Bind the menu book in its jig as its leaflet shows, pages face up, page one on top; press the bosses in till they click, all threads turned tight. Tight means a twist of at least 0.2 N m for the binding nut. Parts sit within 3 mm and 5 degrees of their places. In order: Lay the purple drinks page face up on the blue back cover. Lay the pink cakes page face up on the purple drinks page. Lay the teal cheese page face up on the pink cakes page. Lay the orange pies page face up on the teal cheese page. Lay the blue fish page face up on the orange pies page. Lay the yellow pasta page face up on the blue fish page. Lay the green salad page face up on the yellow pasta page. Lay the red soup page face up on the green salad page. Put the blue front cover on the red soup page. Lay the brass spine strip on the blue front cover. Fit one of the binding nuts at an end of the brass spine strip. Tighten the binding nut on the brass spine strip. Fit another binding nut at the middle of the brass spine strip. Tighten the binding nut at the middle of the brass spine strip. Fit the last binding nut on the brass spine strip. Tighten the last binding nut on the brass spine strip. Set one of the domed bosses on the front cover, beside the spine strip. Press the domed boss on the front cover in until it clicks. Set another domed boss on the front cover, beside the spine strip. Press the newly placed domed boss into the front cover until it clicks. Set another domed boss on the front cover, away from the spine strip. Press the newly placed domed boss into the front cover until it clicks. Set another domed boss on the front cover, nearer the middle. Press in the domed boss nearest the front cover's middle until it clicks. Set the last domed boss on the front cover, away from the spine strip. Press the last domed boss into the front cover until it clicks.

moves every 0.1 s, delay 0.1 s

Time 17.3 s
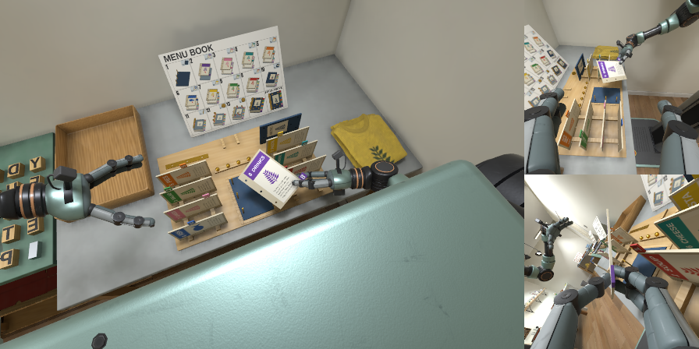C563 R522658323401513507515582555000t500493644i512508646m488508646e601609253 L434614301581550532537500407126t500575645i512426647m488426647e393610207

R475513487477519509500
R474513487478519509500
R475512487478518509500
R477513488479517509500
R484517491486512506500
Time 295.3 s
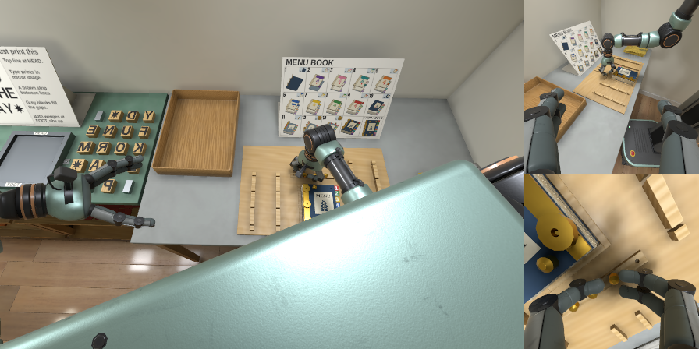C563 R539697349500600500417500556018t500482630i512517631m488517631e565625275 L434614300581550532537500407126t500575645i512426647m488426647e394610207

hold
R501500499500500500500
hold
hold
R500500500t500504500i500495500m500495500
R500501500t500505500
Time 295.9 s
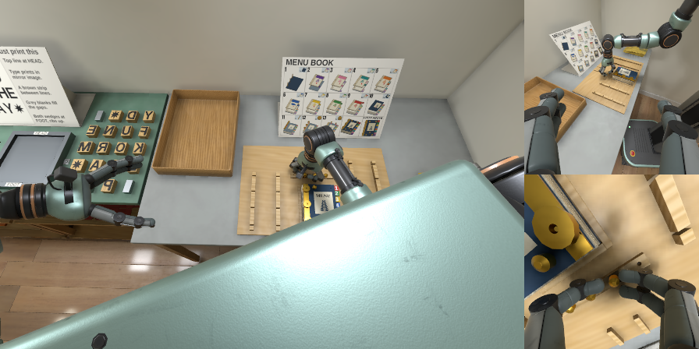C563 R539697349500600500417500556017t500482630i512517631m488516631e565625275 L434614300581550532537500407126t500575645i512426647m488426647e394610207

R500501500i500495500m500494500
Rt500504500i500494500m500494500
Rt500503500i500495500m500494500
Rt500504500i500494500m500494500
Rt500500499i500499499m500499499
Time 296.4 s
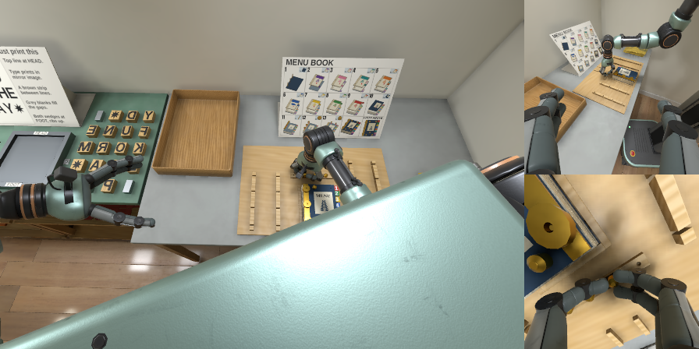C563 R539698349500600500417500556004t500488630i512509632m488508632e565625275 L434614300581550532537500407126t500575645i512426647m488426647e394610207

Rt500502497i500498497m500498497
hold
Rt500504498i500496498m500497498
hold
hold
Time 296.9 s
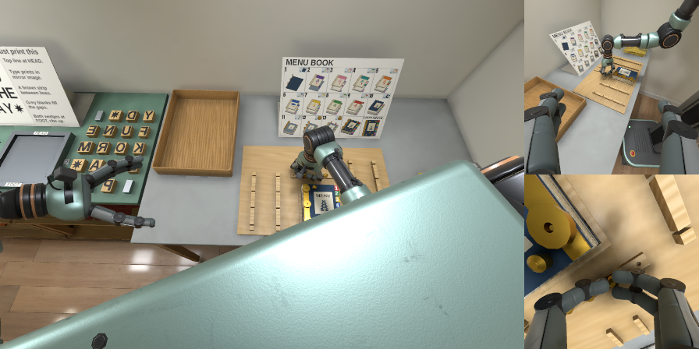C563 R539698349500600500417500556002t500488629i512509630m488507630e565625275 L434614300581550532537500407126t500575645i512426647m488426647e394610207

hold
hold
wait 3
R500497499
R501491498500501499500
R501478493500506499500
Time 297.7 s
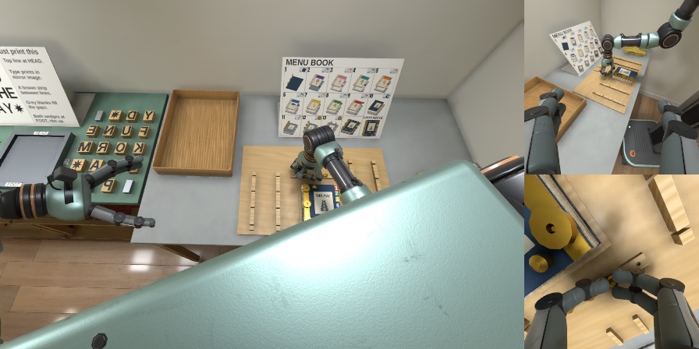C563 R539696349500600500417500556002t500489629i512508631m488507630e565625275 L434614300581550532537500407126t500575645i512426647m488426647e394610207

R502468485500514500500
R503468467500529500500
R505474452500543500500
R506483443500550500500
R506491439500553501500
